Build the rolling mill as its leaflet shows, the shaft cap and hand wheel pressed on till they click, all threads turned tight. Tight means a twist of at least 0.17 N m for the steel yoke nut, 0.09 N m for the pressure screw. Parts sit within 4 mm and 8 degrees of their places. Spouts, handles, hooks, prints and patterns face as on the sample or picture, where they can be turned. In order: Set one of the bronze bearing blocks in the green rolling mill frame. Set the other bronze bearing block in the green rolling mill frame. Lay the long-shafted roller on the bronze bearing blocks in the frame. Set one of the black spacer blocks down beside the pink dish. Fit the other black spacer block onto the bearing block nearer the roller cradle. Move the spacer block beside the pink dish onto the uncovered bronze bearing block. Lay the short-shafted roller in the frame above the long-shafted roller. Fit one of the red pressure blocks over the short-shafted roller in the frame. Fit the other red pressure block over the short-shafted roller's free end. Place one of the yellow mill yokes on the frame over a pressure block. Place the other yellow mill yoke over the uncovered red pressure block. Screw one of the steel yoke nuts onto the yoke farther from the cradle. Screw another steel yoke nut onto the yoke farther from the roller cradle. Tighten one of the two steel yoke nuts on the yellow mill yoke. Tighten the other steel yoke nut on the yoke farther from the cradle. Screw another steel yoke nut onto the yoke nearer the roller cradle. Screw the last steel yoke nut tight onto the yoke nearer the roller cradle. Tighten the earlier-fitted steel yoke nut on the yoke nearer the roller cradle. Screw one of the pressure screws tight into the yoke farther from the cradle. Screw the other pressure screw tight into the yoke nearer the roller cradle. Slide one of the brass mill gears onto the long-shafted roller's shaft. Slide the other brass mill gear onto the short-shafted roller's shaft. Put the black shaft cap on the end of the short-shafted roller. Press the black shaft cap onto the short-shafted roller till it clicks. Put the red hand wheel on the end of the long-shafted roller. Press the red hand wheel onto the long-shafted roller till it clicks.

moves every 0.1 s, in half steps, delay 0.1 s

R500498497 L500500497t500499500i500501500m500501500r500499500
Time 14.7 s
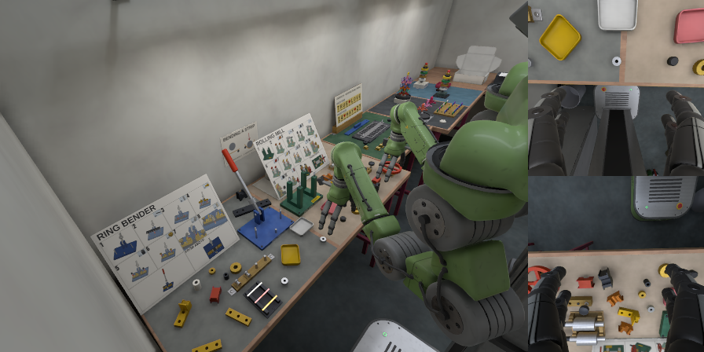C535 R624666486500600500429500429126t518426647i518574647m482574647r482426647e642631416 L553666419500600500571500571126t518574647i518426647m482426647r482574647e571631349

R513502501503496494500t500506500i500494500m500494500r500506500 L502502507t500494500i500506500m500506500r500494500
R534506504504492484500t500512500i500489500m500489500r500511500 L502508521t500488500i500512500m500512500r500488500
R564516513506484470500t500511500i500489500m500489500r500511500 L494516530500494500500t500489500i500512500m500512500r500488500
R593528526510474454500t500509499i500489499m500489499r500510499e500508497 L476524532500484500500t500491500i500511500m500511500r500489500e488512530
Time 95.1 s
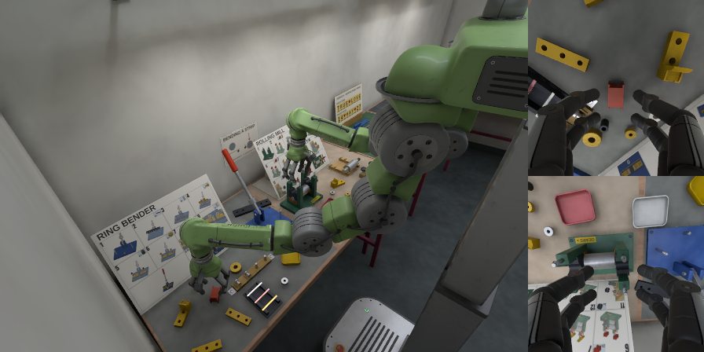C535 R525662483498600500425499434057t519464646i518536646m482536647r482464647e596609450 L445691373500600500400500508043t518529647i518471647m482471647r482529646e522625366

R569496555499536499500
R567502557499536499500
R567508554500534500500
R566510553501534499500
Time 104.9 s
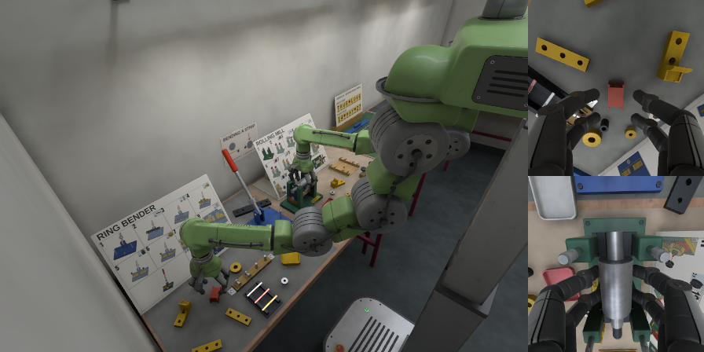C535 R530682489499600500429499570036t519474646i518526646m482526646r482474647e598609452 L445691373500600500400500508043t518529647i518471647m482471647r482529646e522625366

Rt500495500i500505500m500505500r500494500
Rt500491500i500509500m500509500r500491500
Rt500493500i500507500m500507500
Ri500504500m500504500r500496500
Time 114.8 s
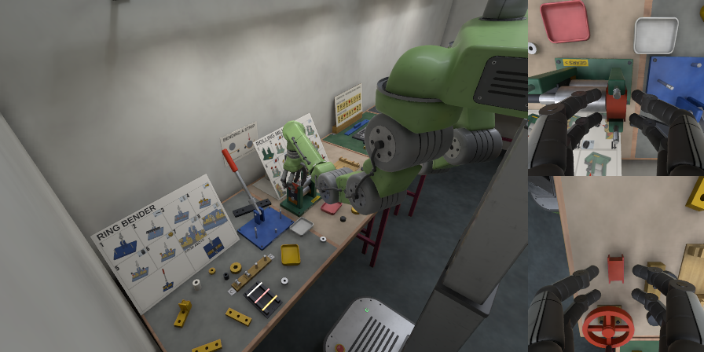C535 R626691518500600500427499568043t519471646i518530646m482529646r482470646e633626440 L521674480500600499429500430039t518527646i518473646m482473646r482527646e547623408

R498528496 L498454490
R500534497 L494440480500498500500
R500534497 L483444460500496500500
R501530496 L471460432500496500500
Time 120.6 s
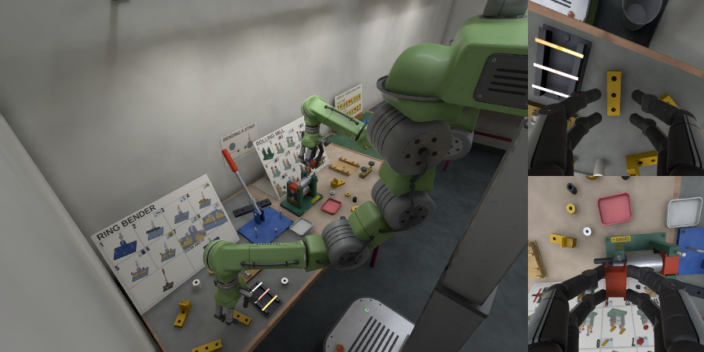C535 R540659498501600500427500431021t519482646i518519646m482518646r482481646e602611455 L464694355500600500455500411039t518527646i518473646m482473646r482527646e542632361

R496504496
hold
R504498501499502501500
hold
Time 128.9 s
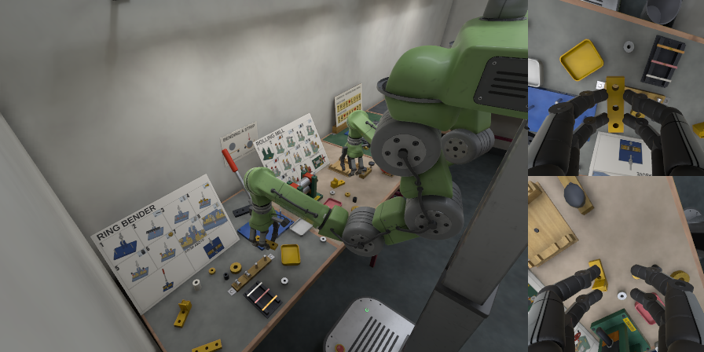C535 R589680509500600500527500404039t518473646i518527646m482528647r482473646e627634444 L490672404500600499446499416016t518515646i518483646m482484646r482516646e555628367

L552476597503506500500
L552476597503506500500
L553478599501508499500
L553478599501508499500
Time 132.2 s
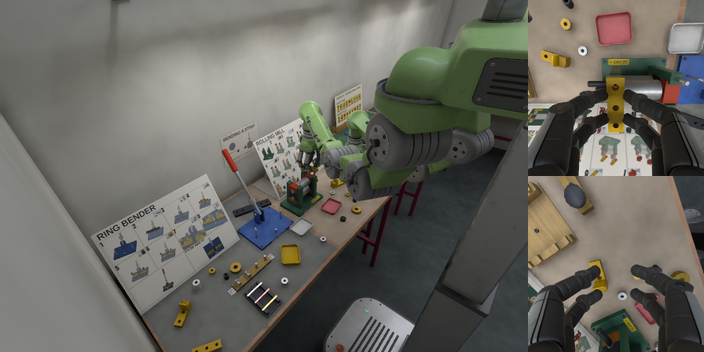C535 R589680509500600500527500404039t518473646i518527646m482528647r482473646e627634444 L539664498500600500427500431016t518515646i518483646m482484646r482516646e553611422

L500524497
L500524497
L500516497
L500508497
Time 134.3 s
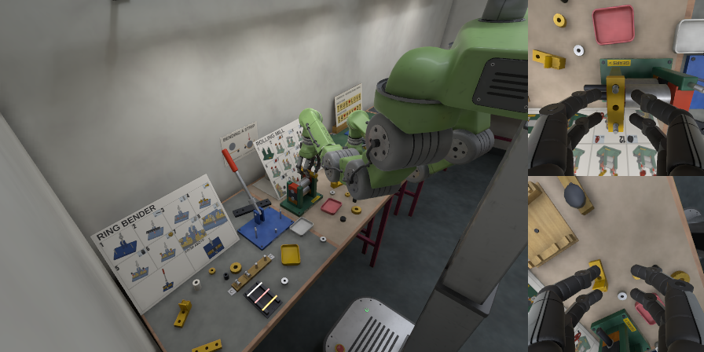C535 R589680509500600500527500404039t518473646i518527646m482528647r482473646e627634444 L539670498500600500427500431038t518527647i518473647m482473646r482527647e553614422

L500480494
L495464490
L483456471500496500500
L471458446500490500500
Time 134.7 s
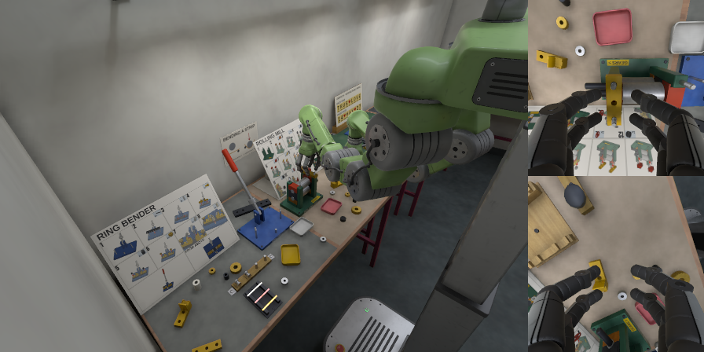C535 R589680509500600500527500404039t518473646i518527646m482528647r482473646e627634444 L538665497500600500427500431038t518527647i518473647m482473646r482527647e553613421

L458470422500486500500
R498498496500500500500 L450484407500482500500
R500498497 L448496403499482499500
L447502404497482500500
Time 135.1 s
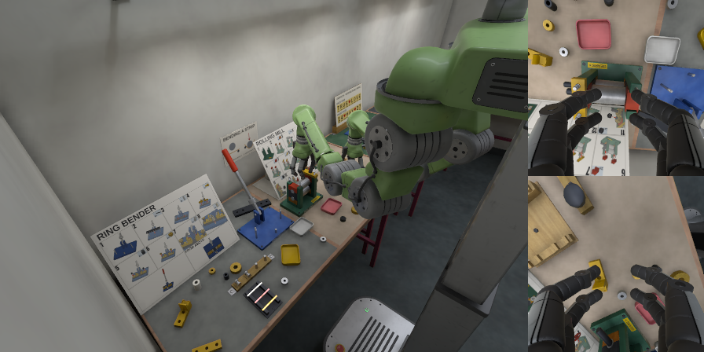C535 R589680509500600500527500404039t518473646i518527646m482528647r482473646e627634444 L529660480500600501435501424038t518527647i518473647m482473646r482527647e550617410

L446506406497480500500
L447508404497480500500
L447510404497482500500
L445512403497482500500
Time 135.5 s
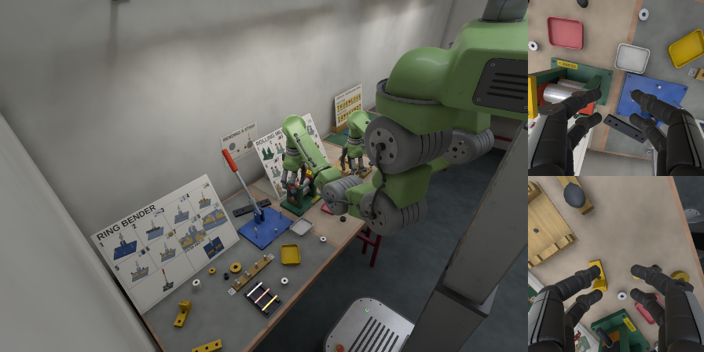C535 R589680509500600500527500404039t518473646i518527646m482528647r482473646e627634444 L518661461500600501446501416038t518527647i518473647m482473646r482527647e549622395

L445514403497482500500
R500498497 L447514404499482501500
L448514406499482501500e505506450
L448516406497480500500e505504456
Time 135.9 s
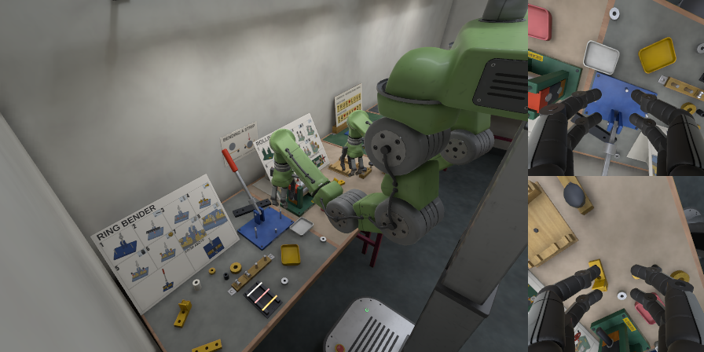C535 R589680509500600500527500404039t518473646i518527646m482528647r482473646e627634444 L506664441500600501458501409038t518527647i518473647m482473646r482527647e550625383

L447516404499480499500e504506463
L447518404500482500500e506508464
L448518406499482501500
L450518407499482501500
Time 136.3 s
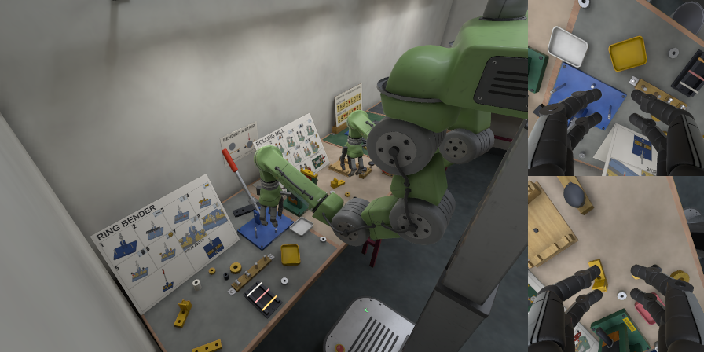C535 R589680509500600500527500404039t518473646i518527646m482528647r482473646e627634444 L495668421501600501471501404038t518527647i518473647m482473646r482527647e551626374

L447518407499482501500
L447518407497482500500
L449518409497482500500
L450520407499482501500
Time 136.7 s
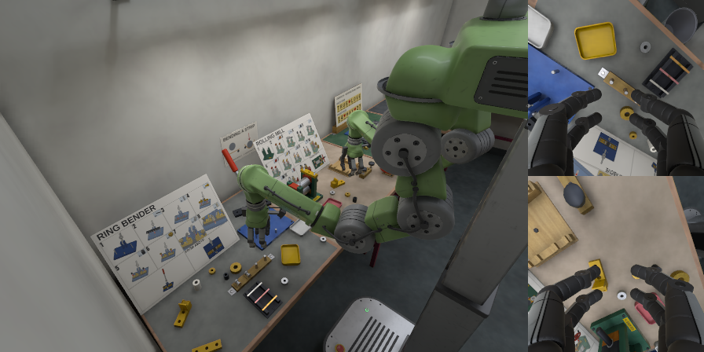C535 R589680509500600500527500404039t518473646i518527646m482528647r482473646e627634444 L483672401501600501484501401038t518527647i518473647m482473646r482527647e551628369

L450520407499482501500
L450520407499482501500
L449520409499482501500
L449522409499482501500
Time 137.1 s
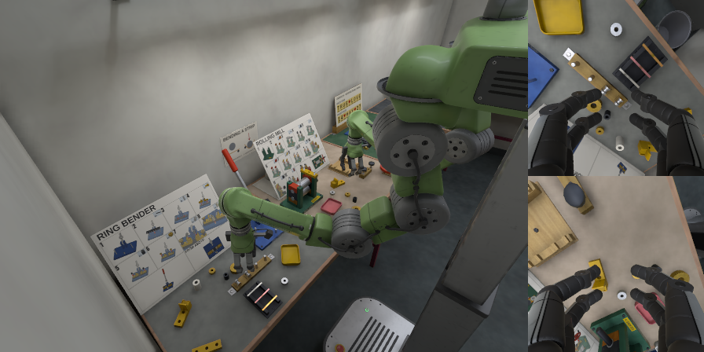C535 R589680509500600500527500404039t518473646i518527646m482528647r482473646e627634444 L472676382501600501497501400038t518527647i518473647m482473646r482527647e547629367

L449522409499482501500
L449522409499482501500
L449524409499482501500
L449524409499482501500
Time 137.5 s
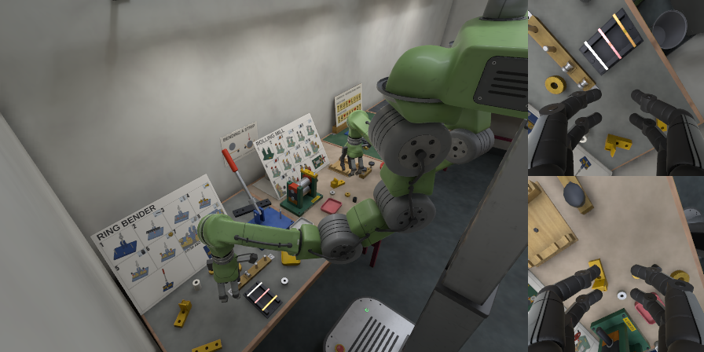C535 R589680509500600500527500404039t518473646i518527646m482528647r482473646e627634444 L461681362501600501510501401038t518527647i518473647m482473646r482527647e538629363

L450526410499482501500
L451528411497482503500
L453530415497484503500
L456530424499486501500
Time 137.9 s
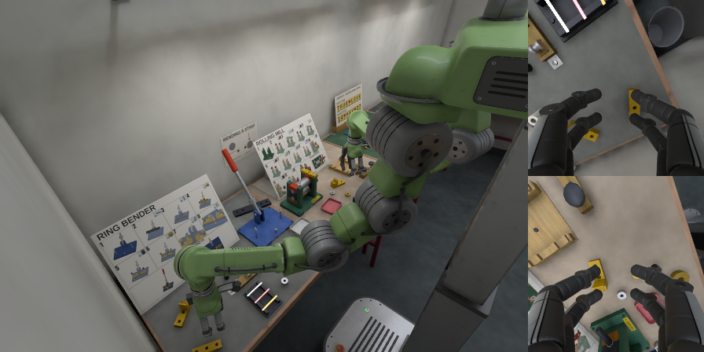C535 R589680509500600500527500404039t518473646i518527646m482528647r482473646e627634444 L450688343501600500523500403038t518527647i518473647m482473646r482527647e527628357

L468528446499488501500
L482524467499492501500
L494514486
hold
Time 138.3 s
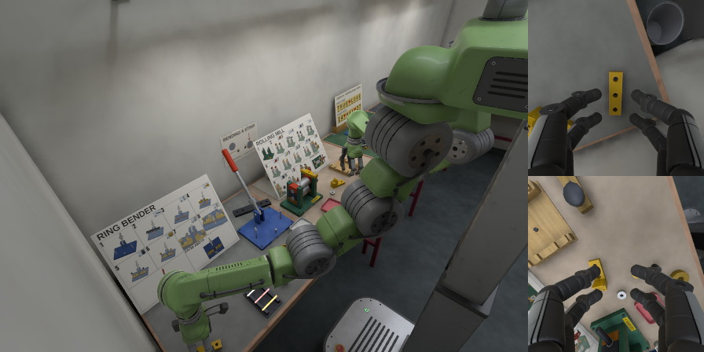C535 R589680509500600500527500404039t518473646i518527646m482528647r482473646e627634444 L444694333501600501530500405038t518527647i518473647m482473646r482527647e519625351

hold
hold
hold
hold
hold
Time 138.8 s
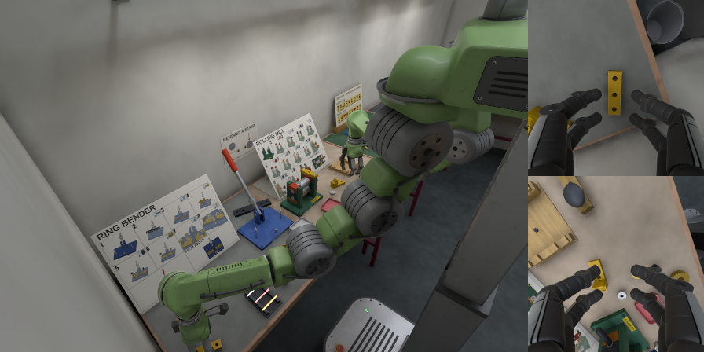C535 R589680509500600500527500404039t518473646i518527646m482528647r482473646e627634444 L444694333500600500530500405038t518527647i518473647m482473646r482527647e519625351

L504498501
hold
hold
hold
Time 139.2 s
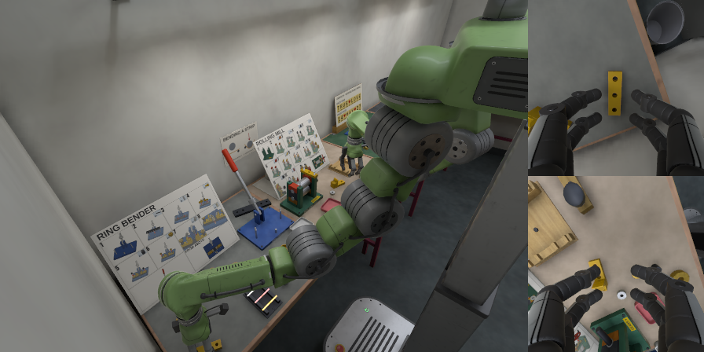C535 R589680509500600500527500404039t518473646i518527646m482528647r482473646e627634444 L444694333500600500530500405038t518527647i518473647m482473646r482527647e519626351

L502510504
L500524506
L502534504
L503536503
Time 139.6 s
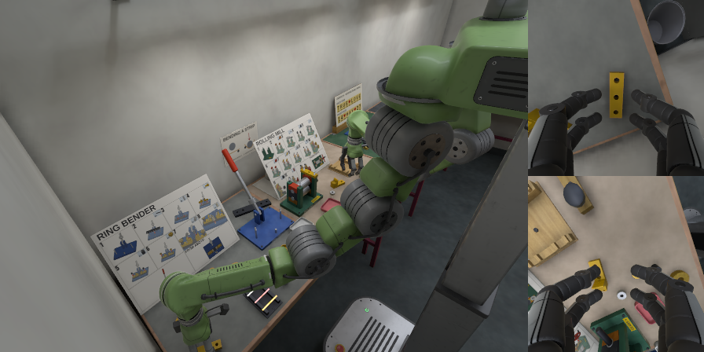C535 R589680509500600500527500404039t518473646i518527646m482528647r482473646e627634444 L444696333500600500530500405038t518527647i518473647m482473646r482527647e518626352

L504532501500498503500
L503524500
L503512500
hold
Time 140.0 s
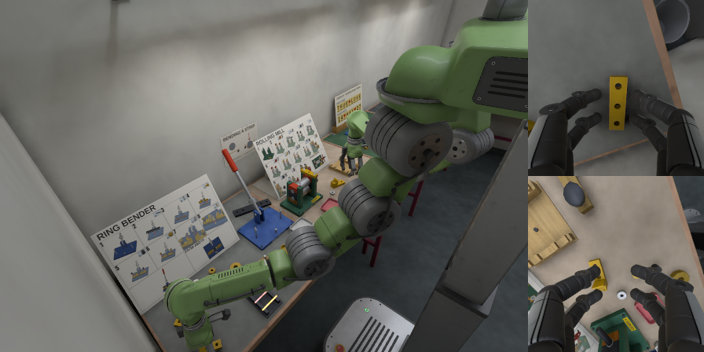C535 R589680509500600500527500404039t518473646i518527646m482528647r482473646e627634444 L444704334500600500531500405038t518527647i518473647m482473646r482527647e518627352

hold
Lt500494500i500505500m500505500r500495500
Lt500489500i500511500m500511500r500489500
L503500500t500488500i500512500m500512500r500488500
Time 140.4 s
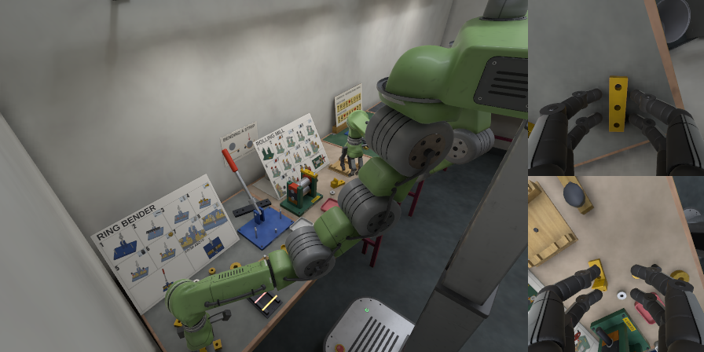C535 R589680509500600500527500404039t518473646i518527646m482528647r482473646e627634444 L444704334499600500531500405033t518524647i518475646m482475646r482525646e518627352

Lt500496499i500506499m500506499r500494499
Lt500487495i500517493m500517493r500483493
Lt500480490i500528486m500527486r500472486
L501490501t500478490i500530485m500530485r500470485
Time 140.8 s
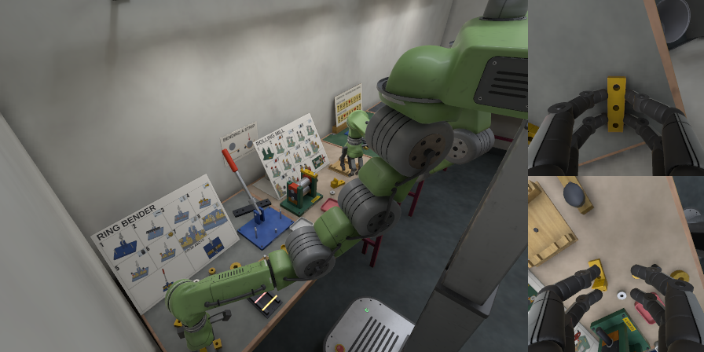C535 R589680509500600500527500404039t518473646i518527646m482528647r482473646e627634444 L444704334500600500531500405018t518517646i518483646m482483646r482517646e518627352

L503470503500502500500m500529486
L509448514500504500500
L521434536500508500500
L535434560500512500500
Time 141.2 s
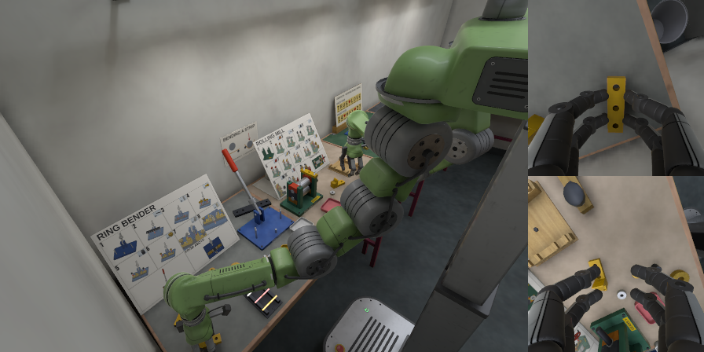C535 R589680509500600500527500404039t518473646i518527646m482528647r482473646e627634444 L445697336500600500529500404016t518516646i518484645m482484645r482516645e520627352

L544444576500516500500
L547458587500518500500
Re499502501 L549468592500520500500e546502532
L550474593501520499500
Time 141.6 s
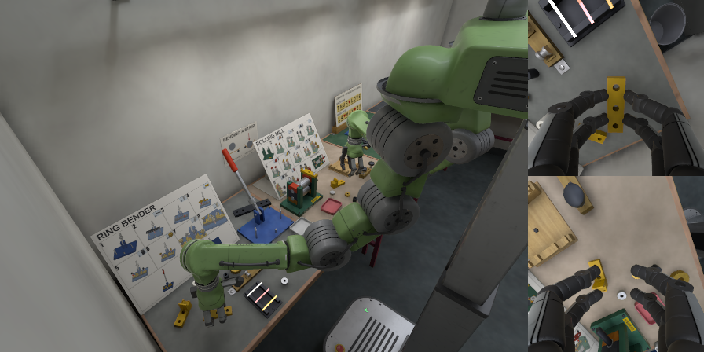C535 R589680509500600500527500404039t518473646i518527646m482528647r482473646e627634444 L454687352499600500518500402016t518516646i518483645m482484645r482516645e530630359

L550478593501520499500
L550480593501520499500
L552480594501520499500
L552482594501522499500
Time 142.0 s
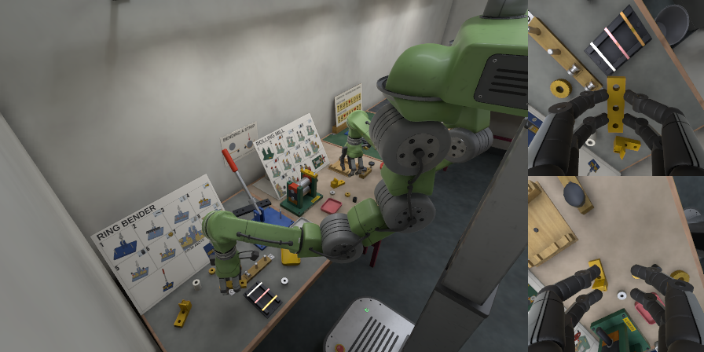C535 R589680509500600500527500404039t518473646i518527646m482528647r482473646e627634444 L464682372499600500503500400016t518516646i518484645m482484645r482516645e540630364

L550482593500522500500
L550482593500520500500
L550482593501520499500
L551482591501520499500
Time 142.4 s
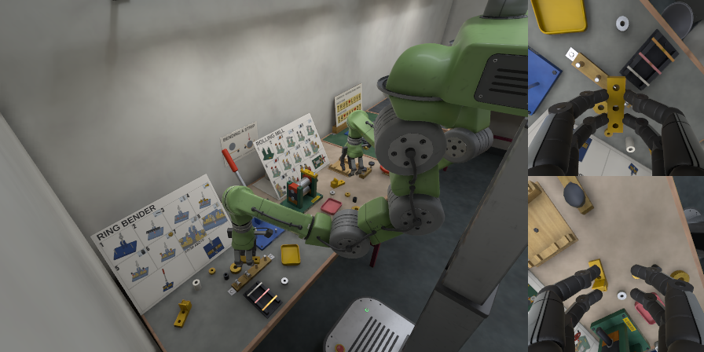C535 R589680509500600500527500404039t518473646i518527646m482528647r482473646e627634444 L475679392499600499488499401016t518516646i518484645m482484645r482516645e547631368

L551482591501520499500
L551482591501520499500
L549482592501520499500
L549480592501520499500
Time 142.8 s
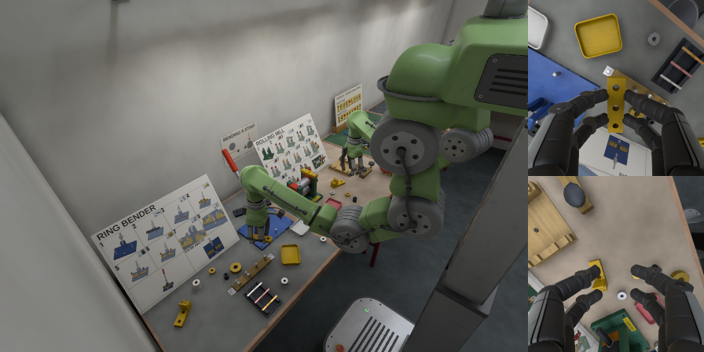C535 R589680509500600500527500404039t518473646i518527646m482528647r482473646e627634444 L485675412499600499473499404016t518516646i518484645m482484645r482516645e549630371

L549480592501520499500
L549480592503520500500
L550478593503520500500
L550478590501520499500
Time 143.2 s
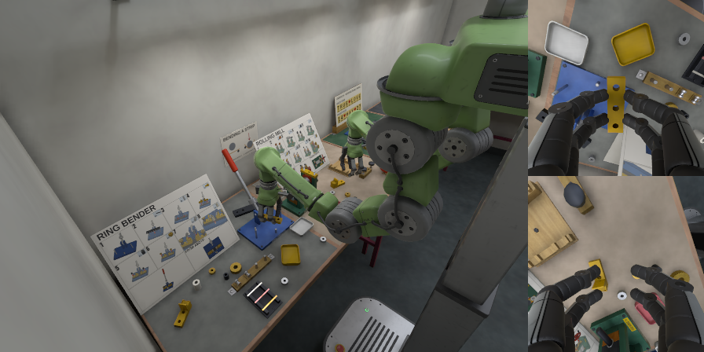C535 R589680509500600500527500404039t518473646i518527646m482528647r482473646e627634444 L495671432499600499459499409016t518516646i518484645m482484645r482516645e548628378

L550478590501520499500
L550478590501520499500
L549476589500520500500
Re499502501 L547476590501520501500e496472557
